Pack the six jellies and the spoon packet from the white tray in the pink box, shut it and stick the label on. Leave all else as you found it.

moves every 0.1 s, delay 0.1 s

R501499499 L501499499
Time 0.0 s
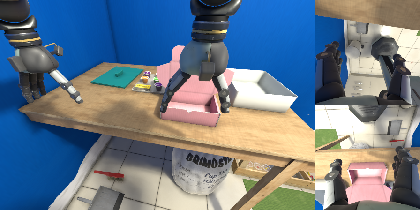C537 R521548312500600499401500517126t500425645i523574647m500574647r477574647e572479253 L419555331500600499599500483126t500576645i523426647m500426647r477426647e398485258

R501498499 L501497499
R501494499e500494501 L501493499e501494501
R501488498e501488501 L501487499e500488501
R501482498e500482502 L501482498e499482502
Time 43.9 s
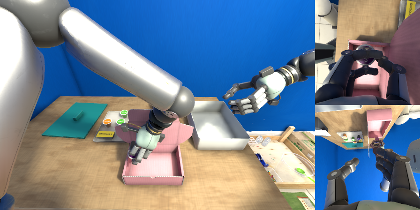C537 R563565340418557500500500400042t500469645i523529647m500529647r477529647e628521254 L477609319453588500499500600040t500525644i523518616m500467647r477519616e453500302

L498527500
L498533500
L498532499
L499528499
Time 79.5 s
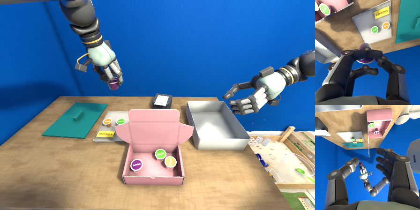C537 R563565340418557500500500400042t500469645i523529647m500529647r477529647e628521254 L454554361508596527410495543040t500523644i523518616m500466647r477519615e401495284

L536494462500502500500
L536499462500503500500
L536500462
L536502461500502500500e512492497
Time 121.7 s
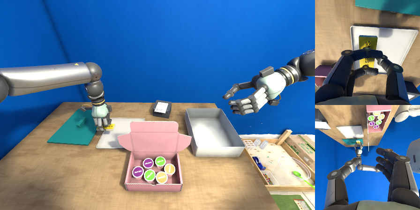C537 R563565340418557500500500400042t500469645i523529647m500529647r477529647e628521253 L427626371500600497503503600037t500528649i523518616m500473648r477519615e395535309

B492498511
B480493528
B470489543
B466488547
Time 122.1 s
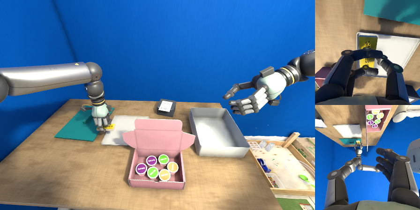C537 R563566339418557499500500400042t500469645i523529647m500529647r477529647e629521250 L427627370500600496503504600037t500528649i523518616m500473648r477519615e396534310

B470491540
B482495525
hold
hold
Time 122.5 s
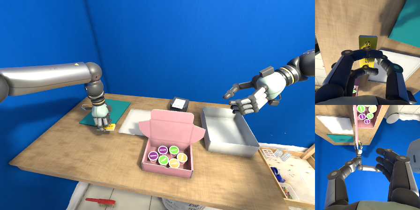C536 R563564341418558500500501400042t500469645i523529647m500529647r477529647e629522256 L428625372501600498503502600037t500528649i523518616m500473648r477519615e396535312

hold
hold
hold
hold
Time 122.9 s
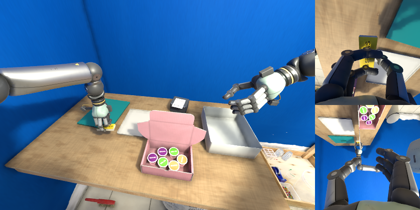C537 R563566340418557500500500400042t500469645i523529647m500529647r477529647e628521252 L427627370500600497503503600037t500528649i523518616m500473648r477519615e395535307

hold
hold
hold
hold
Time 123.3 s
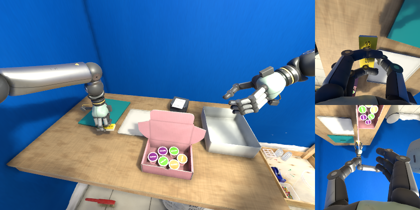C537 R563565340418557500500500400042t500469645i523529647m500529647r477529647e628521253 L428626371500600497503503600037t500528649i523518616m500473648r477519615e395535309

L506498493500497500500
L514497488501493500500
L523498483501489500500e503494500
L530498479500486500500e506492501
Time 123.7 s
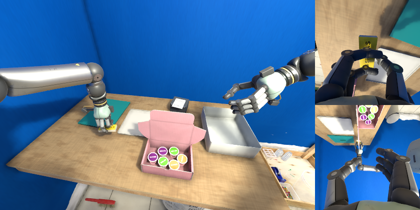C537 R563565340418557500500500400042t500469645i523529647m500529647r477529647e628521253 L432626368500600498496502600037t500528649i523518616m500473648r477519615e395535308

L536498476500484500500e507496503
L537499474500482500500e507499504
L537498474500482499500e511493504
L536498474500482499500e513493505
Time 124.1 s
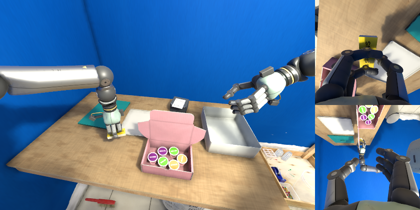C537 R563565340418557500500500400042t500469645i523529647m500529647r477529647e628521253 L447626358501600498472502596037t500528649i523518616m500473648r477519615e396532308

L536498475500482500500e514497507
L537498477500482500500e517500509
L538498479500482499500e521498510
L539498481500483499500e525492509
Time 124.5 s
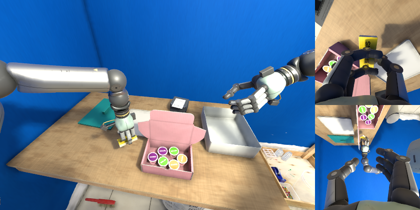C537 R563565340418557500500500400042t500469645i523529647m500529647r477529647e628521253 L463625348501600498448502585037t500528649i523518616m500473648r477519615e402530311

L539499483500483499500e529491509
L539499485500482500500e530499511
L540498487500482500500e531503512
L541499490500482499500e533503511
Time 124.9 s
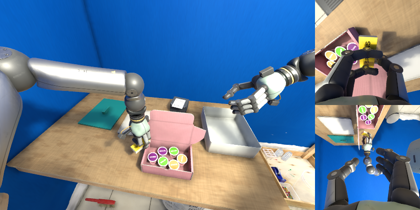C537 R563565340418557500500500400042t500469645i523529647m500529647r477529647e628521254 L480625341501600498427502569037t500528649i523518616m500473648r477519615e413528315

L542499492500482499500
L542499494500482499500
L540499495500483499500e539497504
L536499497500485500500e538493501
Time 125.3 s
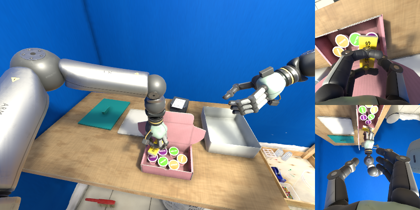C537 R563565340418557500500500400042t500469645i523529647m500529647r477529647e628521253 L499625338502600498412503547037t500528649i523518616m500473648r477519615e427529319

L527499499500489500500e530498501
L518499499500493499500
L508499499501496499500
hold
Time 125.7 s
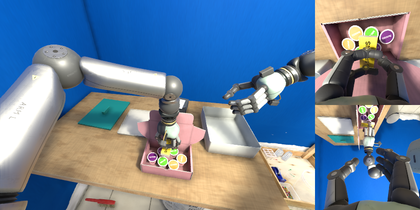C537 R563565340418557500500500400042t500469645i523529647m500529647r477529647e628521253 L510625338502600499406503533037t500528649i523518616m500473648r477519615e440527320

hold
hold
hold
hold
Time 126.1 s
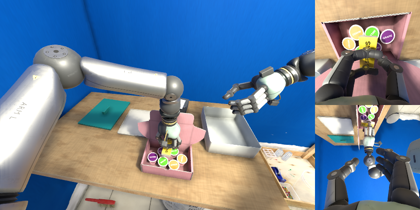C537 R563565340418557500500500400042t500469645i523529647m500529647r477529647e628521253 L510625338503600499406503533037t500528649i523518616m500473648r477519615e440528320

L498500500
L497500500
hold
hold
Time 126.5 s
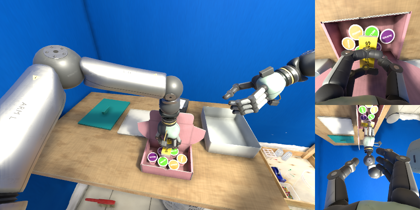C537 R563565340418557500500500400042t500469645i523529647m500529647r477529647e628521253 L510625338503600499406503533037t500528649i523518616m500473648r477519615e440528320

hold
L501509498
L502519497500499500500
L501528497
L500530498
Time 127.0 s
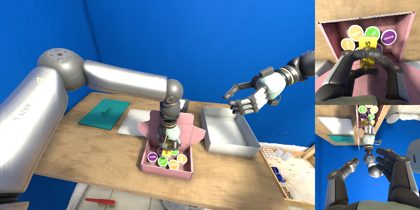C537 R563565340418557500500500400042t500469645i523529647m500529647r477529647e628521254 L510629338502600499405502532037t500528649i523518616m500473648r477519615e441530321

L499525499
L499516499
L499508499
hold
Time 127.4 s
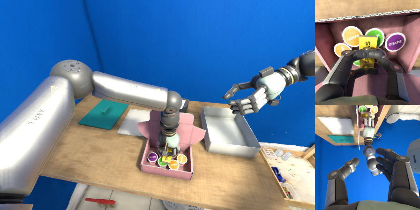C537 R563565340418557500500500400042t500469645i523529647m500529647r477529647e628521253 L511640338502600499405502532037t500528649i523518616m500473648r477519615e443537323

hold
hold
Lt500505499m500496500
Lm500495500
L499499499m500495500
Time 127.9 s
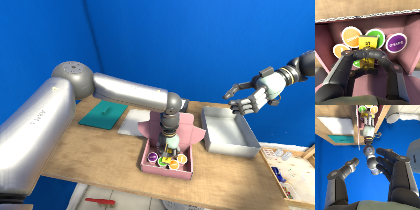C537 R563565340418557500500500400042t500469645i523529647m500529647r477529647e628521253 L511640338502600499405502532038t500528649i523518616m500472648r477519615e443537323

Lt500504499m500496500
Lt500503498
Lt500503498m500497499
Lt500503498
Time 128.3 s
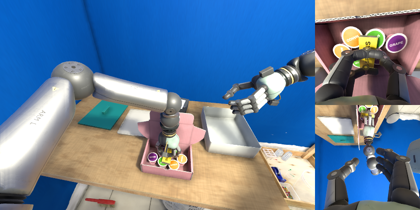C537 R563565340418557500500500400042t500469645i523529647m500529647r477529647e628521253 L511640338502600499405503532048t500533647i523518616m500467648r477519615e443538323

Lm500497499
hold
Lt500501499
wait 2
R497501500 L499489499e501493498
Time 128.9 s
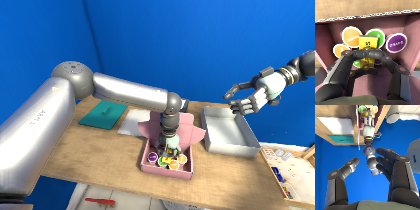C537 R563565340418557500500500400042t500469645i523529647m500529647r477529647e628521253 L511640338503600499405503532054t500536645i523518616m500464647r477519615e443537323

R495502501500501500500 L498477499500501500500e498485496
R492504501500502500500 L492465500501505498500e486479494
R490505501 L485457499503510495500e471474491
R488507502500502500500 L475453501505517492500
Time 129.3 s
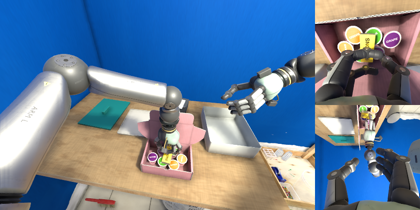C537 R561567341418557501499500400042t500469645i523529647m500529647r477529647e628522254 L509632338504600500406503535055t500536645i523518616m500464647r477519615e439531321

R486509504500503500500 L468454501506523490500
R485510505500503500500 L464457502507525489500
R484512506500503500500 L464458503507525489500
R484512506500504500500 L465460504507525489500
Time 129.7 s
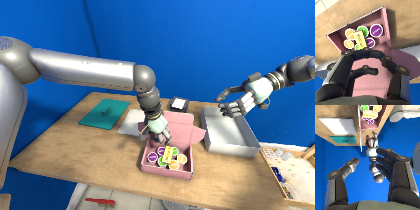C537 R556571343418557504495500400042t500469645i523529647m500529647r477529647e629525256 L498612339519598506422511562055t500536645i523518616m500464647r477519615e415522313

R484513506500504500500 L466463507507527489500e446501470
R484512505500504500500 L467473511507527488500e454508473
R485511505501503500500 L469483515507527488500e462514478
R487511505501503500500 L471495520508528488500
